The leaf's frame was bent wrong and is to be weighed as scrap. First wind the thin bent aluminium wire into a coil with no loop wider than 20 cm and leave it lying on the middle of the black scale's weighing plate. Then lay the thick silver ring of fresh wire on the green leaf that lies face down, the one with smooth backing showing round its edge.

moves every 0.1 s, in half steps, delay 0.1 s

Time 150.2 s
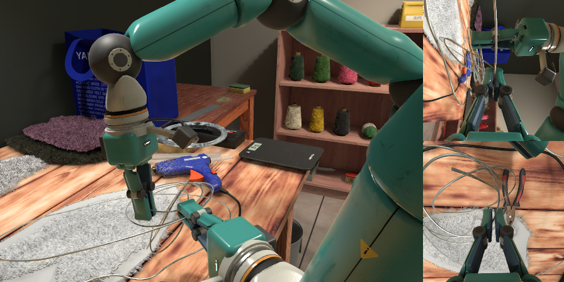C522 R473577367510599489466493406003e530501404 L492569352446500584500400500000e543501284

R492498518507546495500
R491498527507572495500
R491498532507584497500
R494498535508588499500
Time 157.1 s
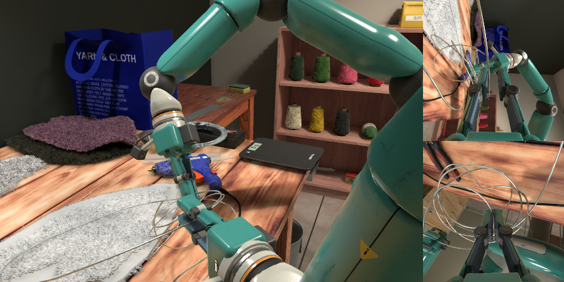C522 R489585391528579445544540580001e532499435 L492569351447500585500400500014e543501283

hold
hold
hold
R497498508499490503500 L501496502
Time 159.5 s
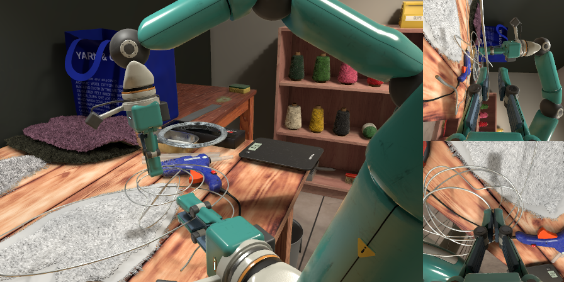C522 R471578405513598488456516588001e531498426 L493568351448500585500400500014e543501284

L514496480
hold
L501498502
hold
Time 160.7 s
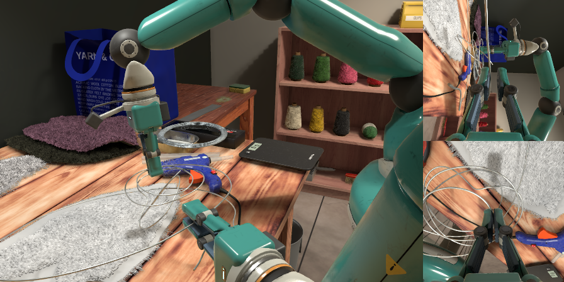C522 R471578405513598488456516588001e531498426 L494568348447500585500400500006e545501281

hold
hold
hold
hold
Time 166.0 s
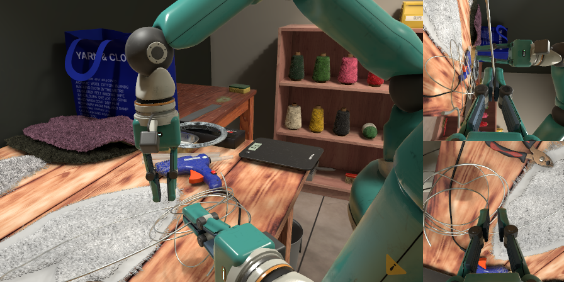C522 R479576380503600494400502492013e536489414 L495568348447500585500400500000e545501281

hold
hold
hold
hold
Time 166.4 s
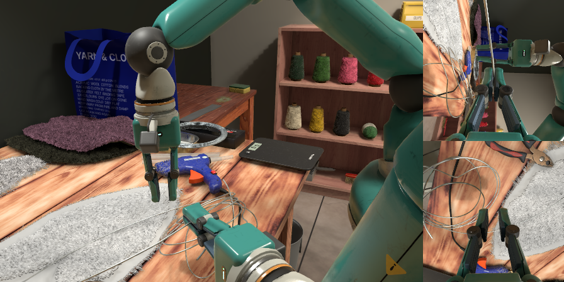C522 R479576380503600494400502492016e536489414 L495568348447500585500400500000e545501281

hold
hold
hold
hold
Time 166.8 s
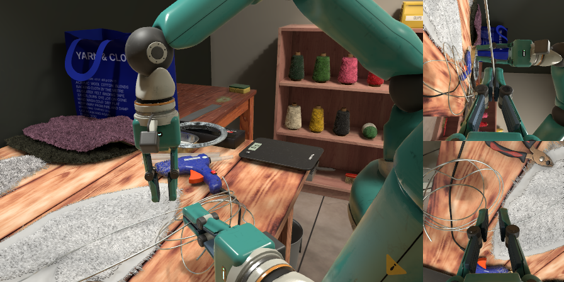C522 R479576380503600494400502492016e536489414 L495568348447500585500400500000e545501281

hold
hold
hold
hold
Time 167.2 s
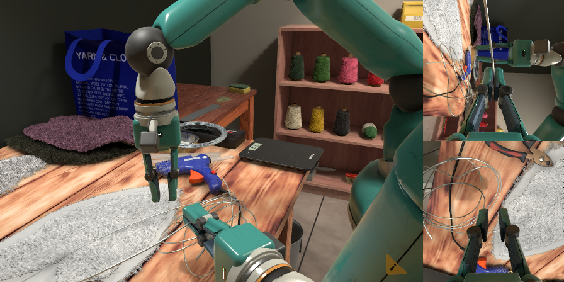C522 R479576380503600494400502492016e536489414 L495568348447500585500400500000e545501281

hold
hold
hold
hold
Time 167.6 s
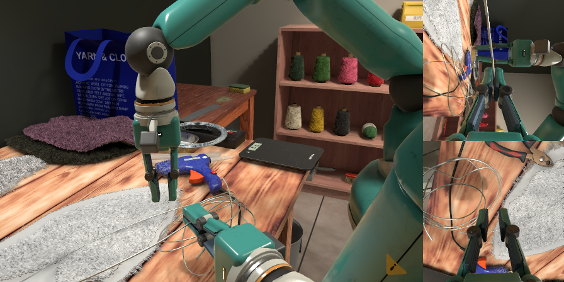C522 R479576380503600494400502492016e536489414 L495568348447500585500400500000e545501281

hold
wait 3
R494484507500502500503
R484470515
R475456523
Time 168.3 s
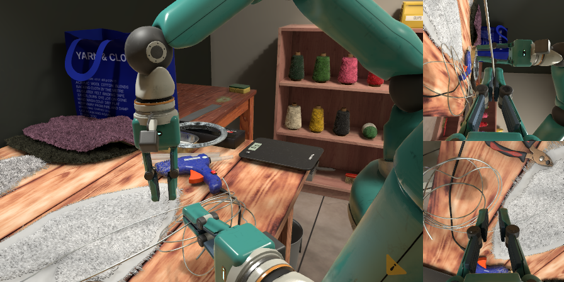C522 R479575380503600494400502492016e536489414 L495568348447500585500400500000e545501281

R472450528499510498500
R492464518498546494500
R517484506494582491500
R533494496493598488500
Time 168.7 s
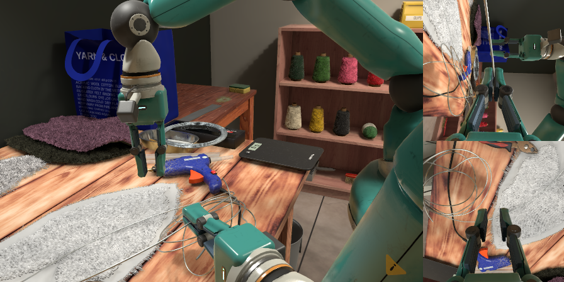C522 R474566385504600493400504508019e536489416 L494568348447500585500400500000e545501281

R535494495492602486500
R535496495493604481500
R533496496492604480500
R533496496493602477500
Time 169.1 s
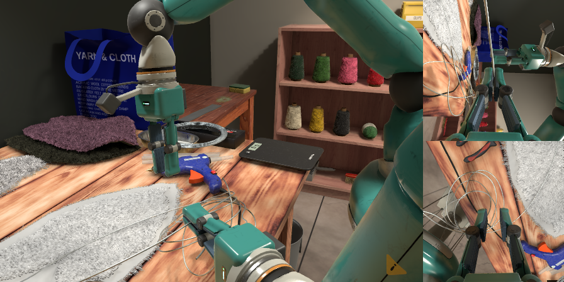C522 R481566384506599484435516574019e541484420 L495568348447500585500400500000e545501281

R535496495494602474500
R535496495495602472500
R533496496496600469500
R533496496496600467500
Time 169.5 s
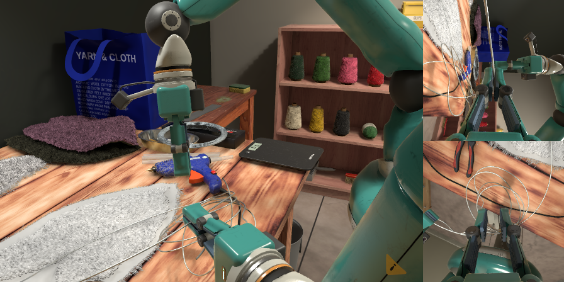C522 R488565383507596474510525596019e545480424 L495568348447500585500400500000e545501281

R535496495495600465500
R535496495496598463500
R535496495497596458500
R536500492498596456500
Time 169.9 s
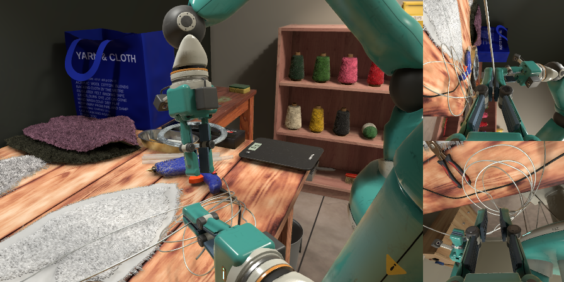C522 R495565382509594466572518567019e549477428 L495568348447500585500400500000e545501281

R539508489498590458500
R542524481500568468500
R544538474500544478500
R535536475500522489500
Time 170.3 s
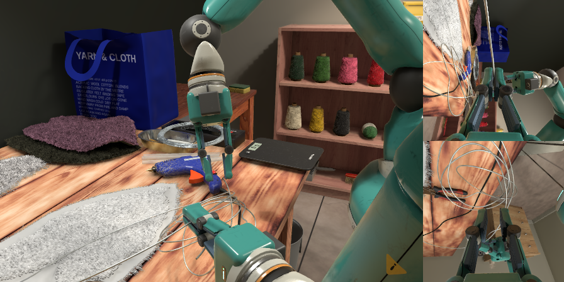C522 R504568379511590457599488501019e551476430 L495568348447500585500400500000e545501281

R523526482
R512512491
hold
R502498499
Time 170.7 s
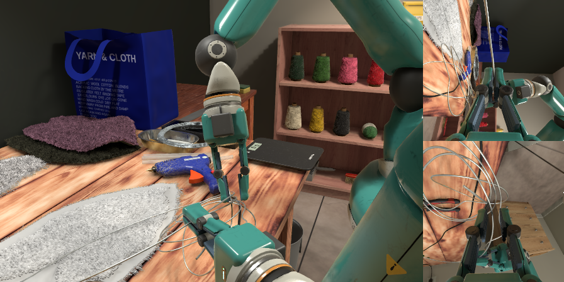C522 R509575375511589456598483491019e550476429 L495568348447500585500400500000e545501281

hold
R502498499500500500481
hold
hold
hold
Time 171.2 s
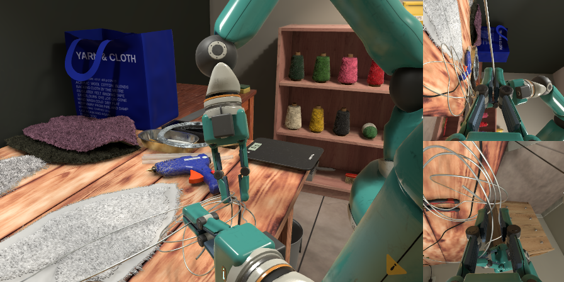C522 R509575375511589456598483491019e550476429 L495568348447500585500400500000e545501281

hold
hold
hold
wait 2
L502498499500500500513
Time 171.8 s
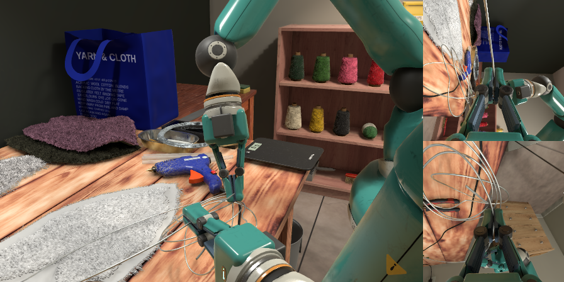C522 R509575375511589456598483491001e550476429 L495568348447500585500400500000e545501281

hold
hold
hold
hold
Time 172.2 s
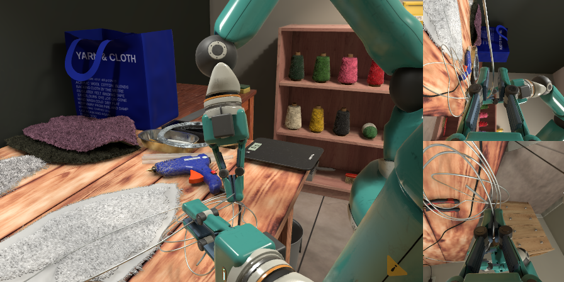C522 R509575375511589456598483491001e550476429 L495568348447500585500400500014e545501281

hold
R504498520498490501500 L501498502
R508500542499480503500 L499498503
R506498564504470505500 L498496505
R504496580511460506500 L498496507
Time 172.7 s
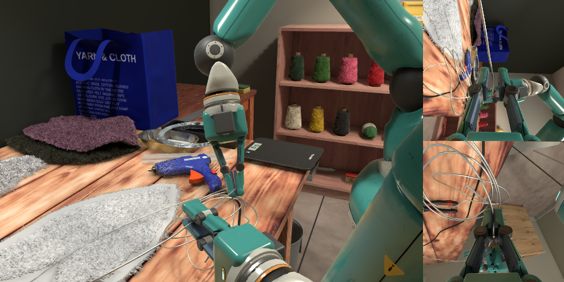C522 R510575381514589457599485501001e551476431 L494568348447500585500400500014e545501281

R496494588514456509500 L497496508
R490494590518456512500 L495498509
R488494589519456516500 L495496509
R485494588519458516500 L497496508
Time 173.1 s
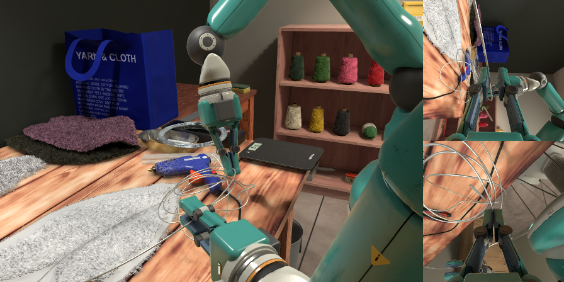C522 R509574400518594473594491532001e552476436 L493568350447500585500400500014e544501282

R476494587517460515500 L498496507
R472496582511462513500 L498496507
R474502564506468510500 L497496503
R478504543502478506500
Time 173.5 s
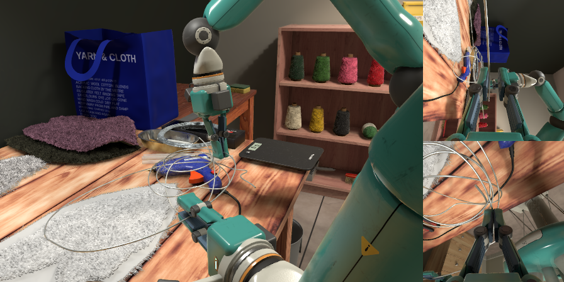C522 R503574419514598486582496557001e554476440 L492568352447500585500400500014e543501284

R487500522501488502500
hold
hold
R502498499501500502500
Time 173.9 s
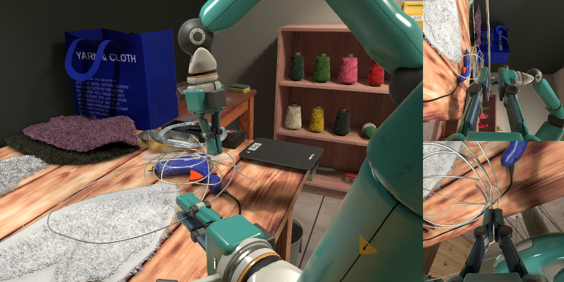C522 R501575423514598488577497564001e553478442 L492568352447500585500400500014e543501284

hold
hold
hold
hold
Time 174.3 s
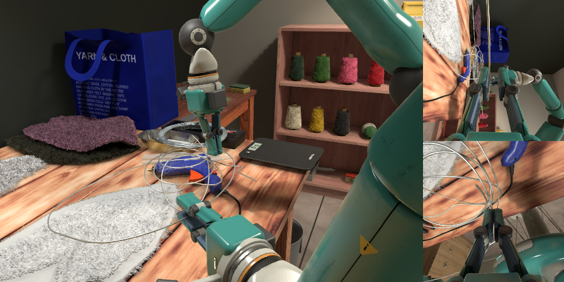C522 R501575423513598488577498564001e553478442 L492568352447500585500400500014e543501284

hold
L503498501500500500486
hold
R502496499
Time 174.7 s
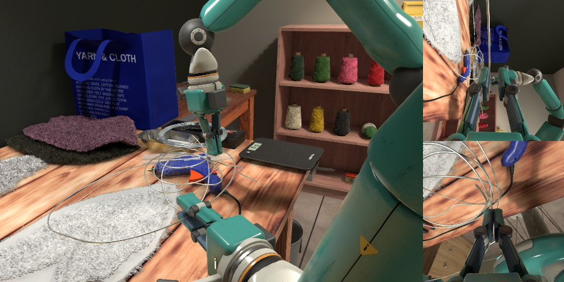C522 R501575423513598488577498563001e553478442 L492568352447500585500400500013e543501284

L500496500
hold
hold
hold
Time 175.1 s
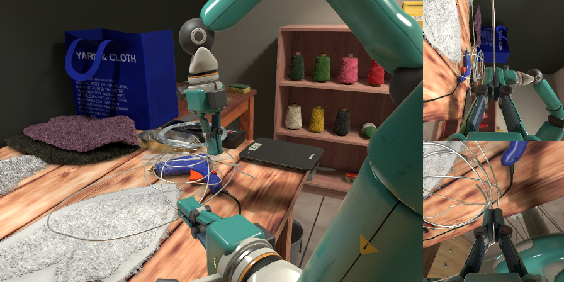C522 R501575423513598488577498563001e553478442 L492568352447500585500400500000e543501284

R482500498499480503500
R463502493499458503500
R444506488499434503500
R429508483497416503500
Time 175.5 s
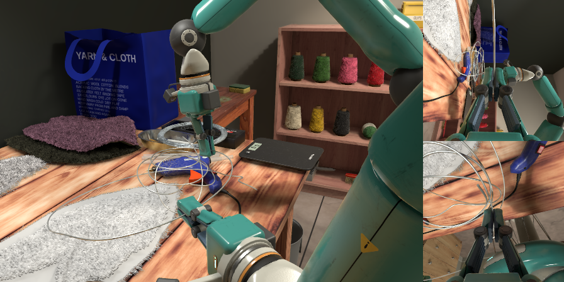C522 R495575422514598490562499579001e549480440 L492568352447500585500400500000e543501284

R426510475498408505500
R428510470498406505500
R432508464498404507500
R437508460497404508500 L503498497500502500500
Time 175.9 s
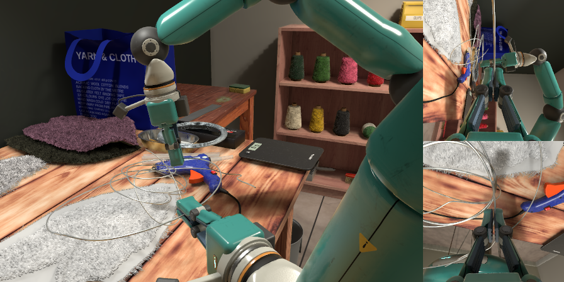C522 R481577416516599497507502600001e536491432 L492568352447500585500400500000e543501284

R442508456495404509500 L504498499
R448506454495404510500
R467502453494404511500
R488498453489404511500
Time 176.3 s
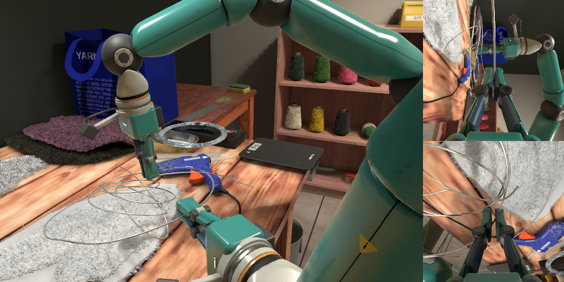C522 R468580407511599503440504580005e529501421 L492568352446500584500400500000e543501284

R504494455487404510500
R513490456484404508500
R520490458483406505500
R525490460484408502500
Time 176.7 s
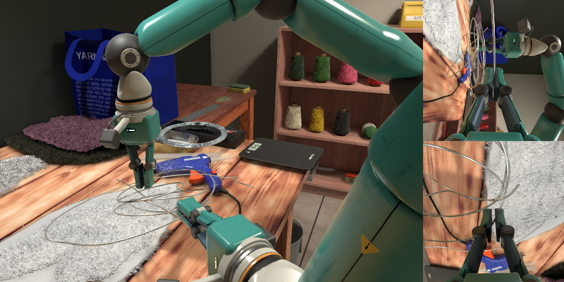C522 R468579395503600498401503513005e531497418 L492568352447500584500400500000e543501284

R524490469487424501500
R520490479492444501500
R511494489496470500500
R503496497498488501500
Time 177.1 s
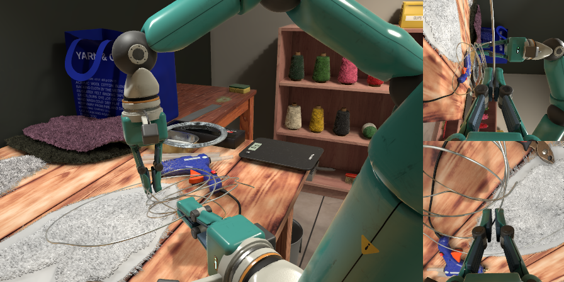C522 R472578390505600492406502467005e533494418 L492568352447500585500400500000e543501284

hold
hold
hold
hold
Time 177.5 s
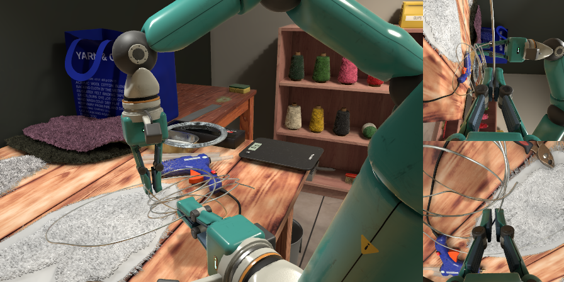C522 R472578389505600492407501463005e533494418 L492568352447500585500400500000e543501284

R503496501500496500500
hold
R503496503500504500500
R508496516502528499500
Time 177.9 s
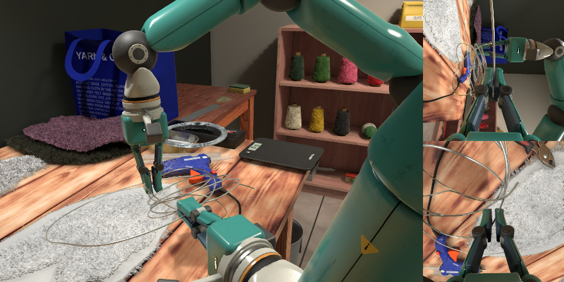C522 R473578389505600492407502463005e533494418 L492568352447500585500400500000e543501284

R516494530504552499500
R525494542508572499500
R529494547512586497500
R533494545513590495500
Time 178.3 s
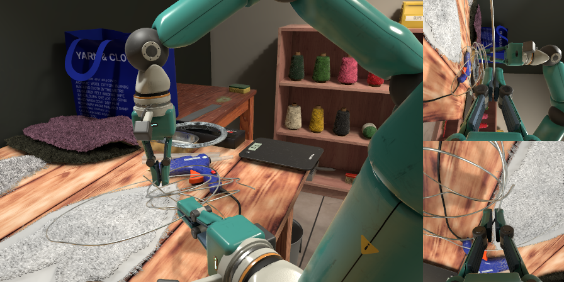C522 R476577397503600495400503508003e536490422 L492568352447500585500400500000e543501284

R536494544512590493500
R543494543512590491500
R544492541511588489500
R541492533509576490500
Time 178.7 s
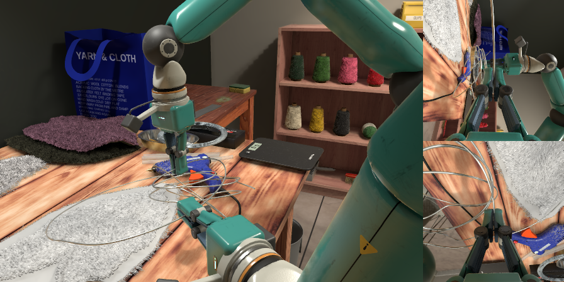C522 R485576406507600501429504570000e540485427 L492568352447500585500400500000e543501284

R535494525506560493500
R522494513503534497500
R508496503501510497500
hold
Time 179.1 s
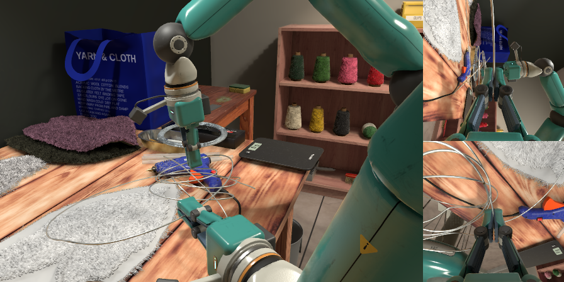C522 R491576411512599501459504591000e543483430 L492568352447500585500400500000e543501284

R500498500500500500500
hold
hold
hold
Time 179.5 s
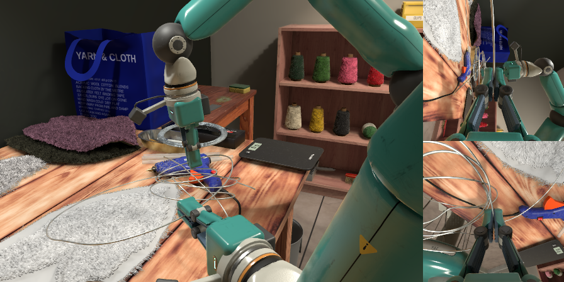C522 R491576411512599501460504591000e543483430 L492568352447500585500400500000e543501284

R500498500500500500515
hold
R502496499
hold
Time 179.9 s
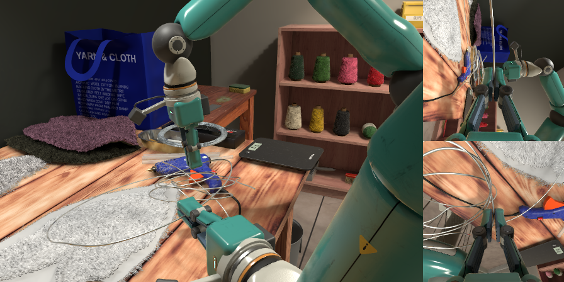C522 R490576411512599501460504592008e543483430 L492568352447500585500400500000e543501284

hold
hold
hold
hold
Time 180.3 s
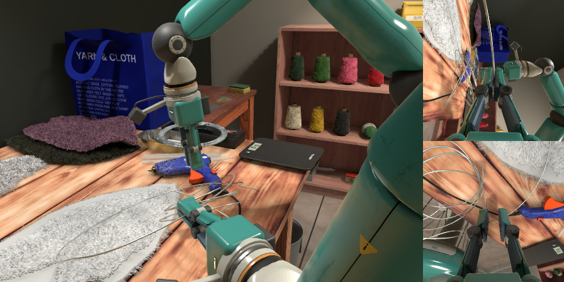C522 R490576411512599501460504591016e543483430 L492568352447500585500400500000e543501284

hold
hold
hold
hold
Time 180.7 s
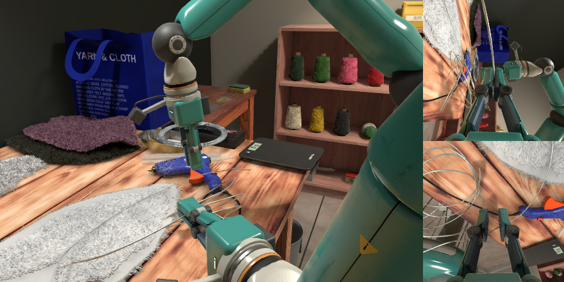C522 R490576411512599501460504591016e543483430 L492568352447500585500400500000e543501284

hold
hold
hold
hold
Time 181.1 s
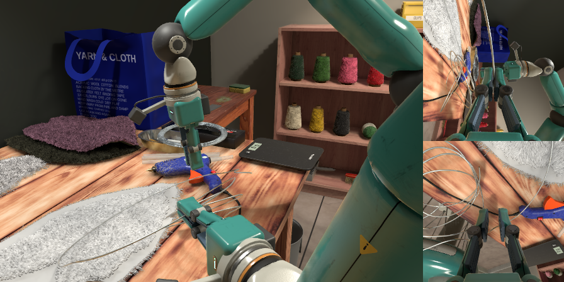C522 R490576411512599501460504591016e543483430 L492568352447500585500400500000e543501284

hold
hold
hold
hold
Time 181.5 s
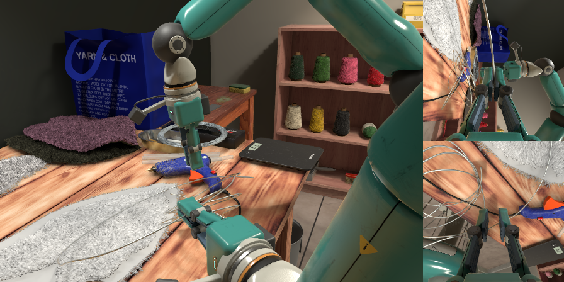C522 R490576411512599501460504591016e543483430 L492568352447500585500400500000e543501284

hold
hold
hold
hold
